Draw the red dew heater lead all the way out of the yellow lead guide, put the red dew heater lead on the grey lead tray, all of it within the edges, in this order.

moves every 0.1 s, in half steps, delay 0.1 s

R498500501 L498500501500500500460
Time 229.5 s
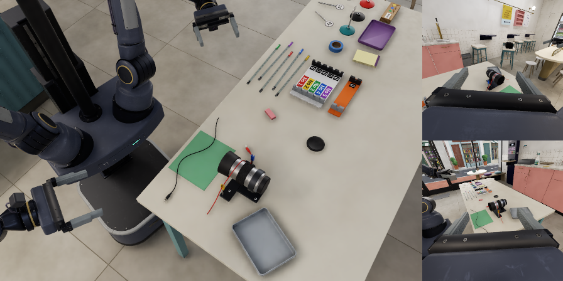C557 R421695342585523548550499413110e338649376 L499696475526508404404505474110e423648508

L504514491503498501460
L509534475506496503460
L517556456513494507500
L521572447516492507460
L523582442518490508460
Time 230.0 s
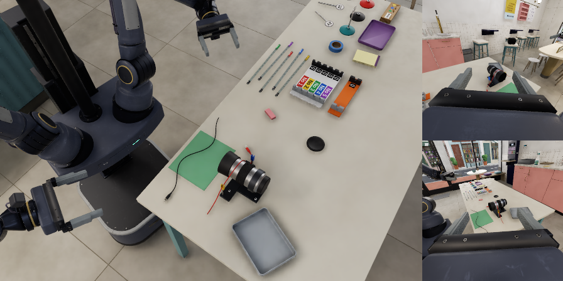C557 R421696342585523548550499413110e338649376 L502706467529516406404504471079e427648506

L523586439519490510460
R498498501 L524584441518490508464
L524582441516492509500
L524582441516490509500
L524582441518490508500
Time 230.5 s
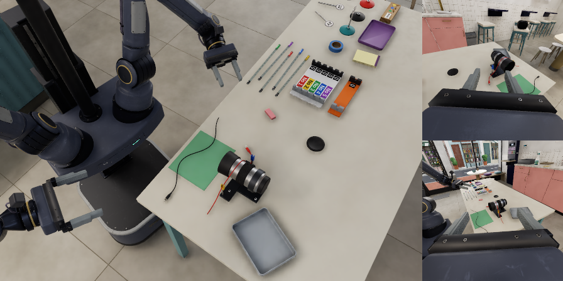C557 R421695342585523548550499413110e338649376 L509729450535533412407501463042e442647497

L522580444518490508500
L523580442518490508500
L522584440518490508500
L523582442516490509500
L524584444516490509500
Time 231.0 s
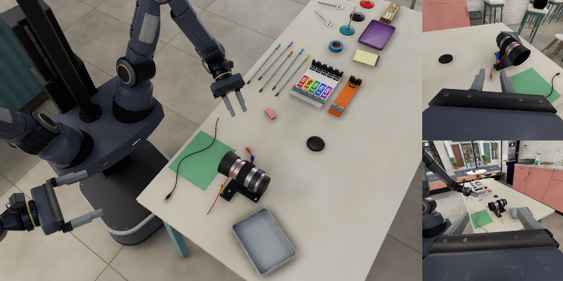C557 R421695342585523548550499413110e338649376 L516751435538550422410500456034e460651481

L523582446516490509500
L520578450513494507500e556542414
L520574457
L517562468502498499500
L512548480
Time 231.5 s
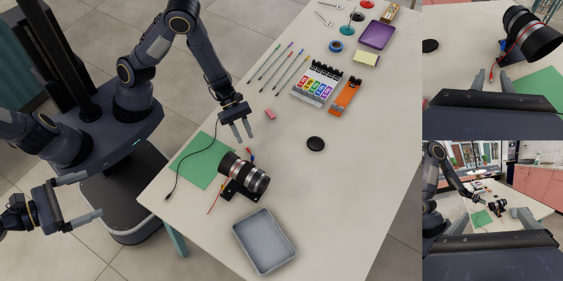C557 R421696342585523548550499413110e338649376 L522772422539559429412499452034e476663461

L505526488
L503510496
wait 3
L498498501
hold
L496496502
hold
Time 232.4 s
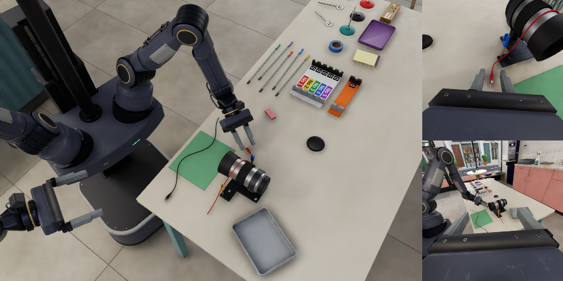C557 R421695342585523548550499413110e338649376 L522775421540558429413500451034e478666458

hold
hold
hold
L500504500500502500500
L502508499500504500500
L502510499500504500500
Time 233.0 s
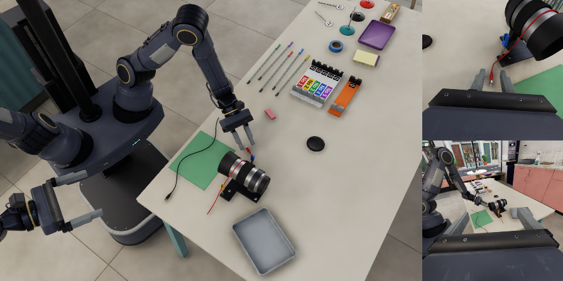C557 R421695342585523548550499413110e338649376 L523776421539558428412500452034e479667458

L502508499500504500500
L500508500
L500510500
L498510501
L499510503
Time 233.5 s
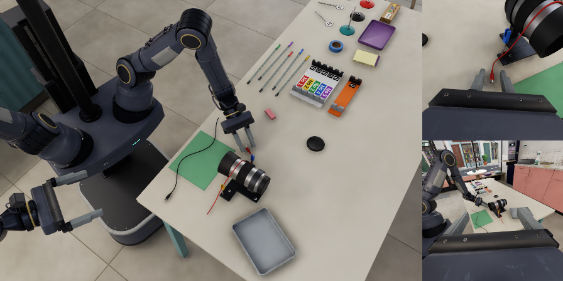C557 R421695342585523548550499413110e338649376 L523779420537558428411500454034e481669456

L499510503
L500508500
L498498501
hold
hold
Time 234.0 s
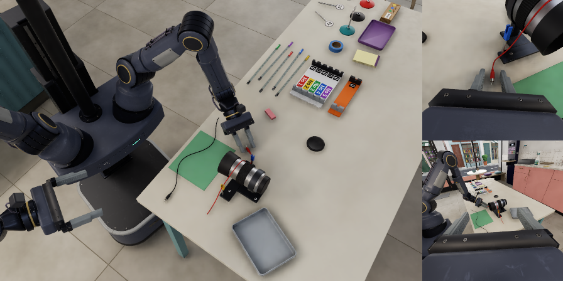C557 R421695342585523548550499413110e338649376 L523780421537558428411500454034e482670456

hold
hold
hold
L500498500500500500466
hold
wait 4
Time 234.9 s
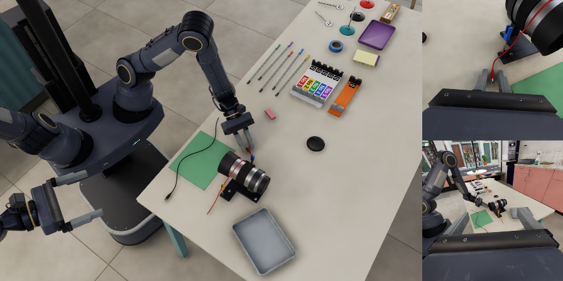C557 R421695342585523548550499413110e338649376 L523780420537559428411500454010e482670456

hold
hold
L503480505499500498500
L507458508
L509434513
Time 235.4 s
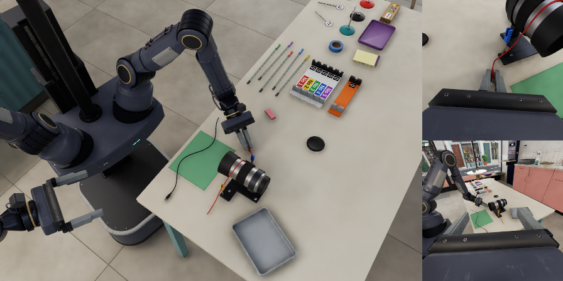C557 R421695342585523548550499413110e338649376 L524776421538558428411500454009e480667458

L513420516497502499500
L514406517497504499500
L517396518497506499500
L517390518497508499500
L513392516497508499500
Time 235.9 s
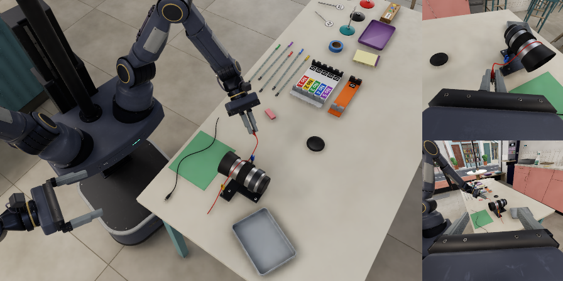C557 R421695342584523548550499413110e338649376 L528751425535556425409500458009e464653474

L509394511497506499500
L504388507496506497500
L499388503496506497500
L496388497497506499500
L491390491497506499500
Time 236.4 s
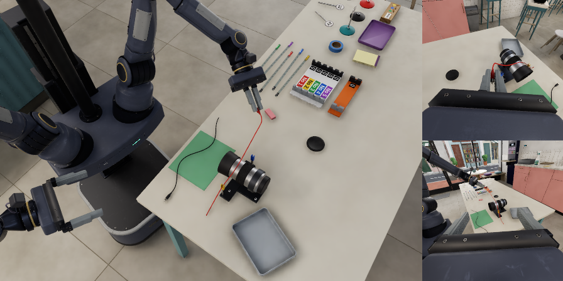C557 R421695342584523548550499413110e338649376 L529723427532554422407500463009e448647490

L487390489497508499500
L483390482495508498500
L479394475495506498500
L473400467497506499500
L466400459497506499500
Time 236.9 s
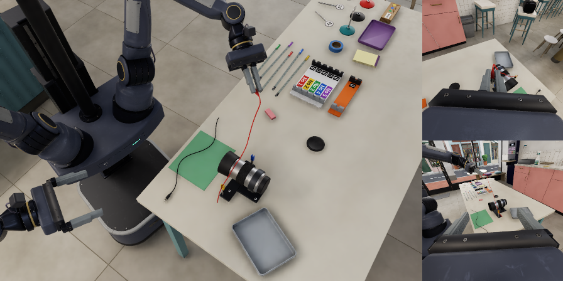C557 R421695342584523548550499413110e338649376 L525695421527551419405500468009e440648502

L462406452497504499500
L459410447497504499500
L456416442497504499500
L455420440497506499500
L456424442
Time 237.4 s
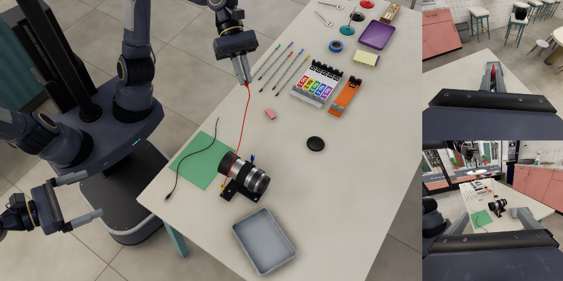C557 R421695342585523548550499413110e338649376 L515673406524550417404501472009e439649504

L460432449497504499500
L469446460
L477460471497502499500
L488478486
L494490497
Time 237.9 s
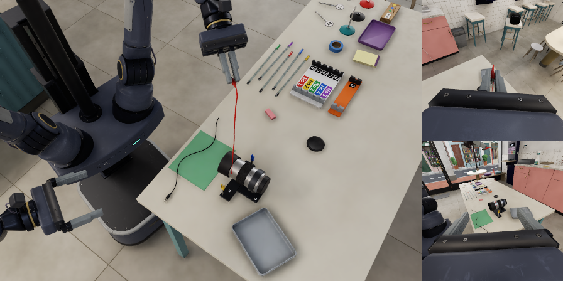C557 R421695342585523548550499413110e338649376 L508660397523549416403501474009e441648501

hold
hold
L498500501
hold
hold
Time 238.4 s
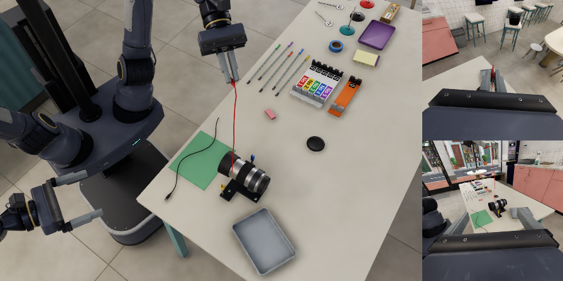C557 R421695342585523548550499413110e338649376 L508660397523549416403501474009e441648501

L499500503
hold
hold
hold
hold
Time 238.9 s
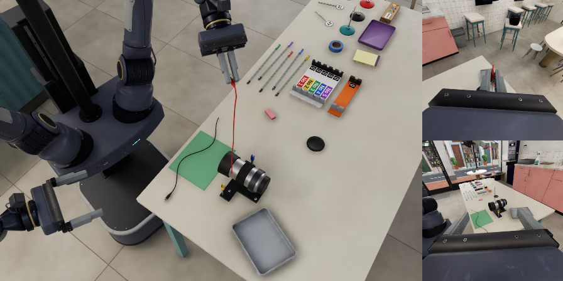C557 R421695342585523548550499413110e338649376 L508660397523549416403501474009e441648501

hold
L498500501
L498488501
L498462501499500503500
L502452495
L511470478
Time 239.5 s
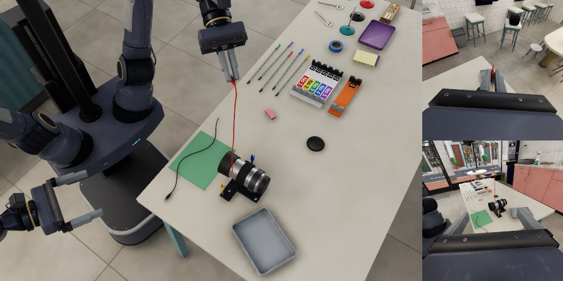C557 R421695342585523548550499413110e338649376 L508656396522549416403499474009e442648499

L522490461499502498500
L530498447499504498500
L536500441497504499500
L539504438
L538504436497502499500e531504424
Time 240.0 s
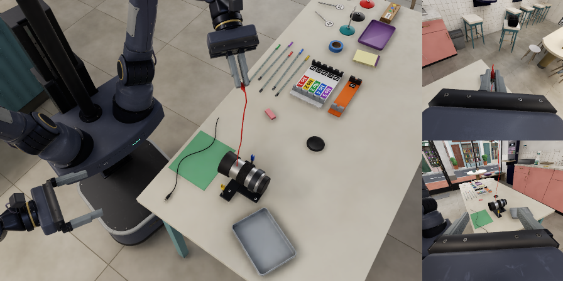C557 R421696342585523548550499413110e338649376 L516654384520548415403500477009e450647484

L538502436497504499500
L537514434
L539544438500502500500
L533572443499504498500
L528588452497502499500
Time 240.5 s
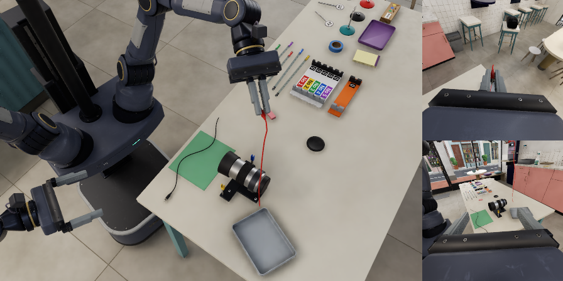C557 R421696342585523548550499413110e338649376 L526661366518548414402500480009e459651466

L519596469
L508600486
L502586499
L499554503
L491526489
